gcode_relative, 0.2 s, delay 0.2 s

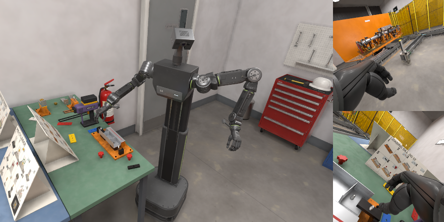R 309 -455 141, 23 -3 -97, 91 -36 22, 38, tips 12 14 104, 20 64 106, 6 65 106, -9 34 55, -18 33 50. L 187 481 223, 37 -16 -91, -76 -61 -20, 18, tips 12 -24 105, 17 -55 105, 3 -54 105, -10 -55 102, -23 -56 92. Base. Camera 1304 507 1009, -80 -35 -49, -44 89 10

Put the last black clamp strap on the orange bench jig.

T1 G91 G1 X18.0 Y44.9 Z0.3 A1.3 B0.0 C8.1 S38.7
T2 G91 G1 X0.0 Y0.0 Z0.0 A0.0 B0.0 C0.0 S18.4
